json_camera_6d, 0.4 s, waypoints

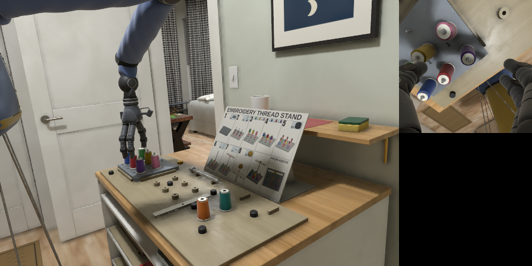R -260 62 1146, 7 98 20, -20 22 -96, 129, tips 0 -77 177, 15 75 178, -15 74 178. Camera 422, -8 -97 -21
{"arm": {"position": [-0.260, 0.062, 1.146], "rotation": [0.978, -0.029, -0.207, -0.196, 0.215, -0.957], "gripper": 0.129, "thumb": [0.000, -0.077, 0.177], "index": [0.015, 0.075, 0.178], "middle": [-0.015, 0.074, 0.178]}}

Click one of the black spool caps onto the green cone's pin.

{"arm": {"position": [-0.279, 0.062, 1.155], "rotation": [0.984, -0.035, -0.177, -0.165, 0.214, -0.963], "gripper": 0.103, "thumb": [0.000, -0.067, 0.177], "index": [0.015, 0.058, 0.178], "middle": [-0.015, 0.055, 0.178]}}
